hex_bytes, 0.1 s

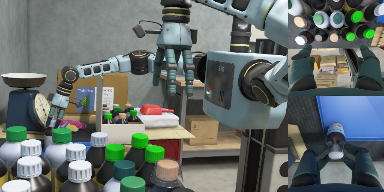R -366 358 1211, -30 95 -8, 24 0 -97, 12, tips 19 -14 130, 19 14 130, -19 15 130, -19 -16 130. L 65 89 651, 0 100 0, -21 0 98, 112, tips 19 66 131, 19 -66 131, -19 -66 131, -19 66 131. Base. Camera 1226, 1 18 98, 100 -6 0

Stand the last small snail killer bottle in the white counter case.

7D67F6784800800800FFF800800800800800800800800800800800800800800800800800800000800800800800800800800800800800800800800800800
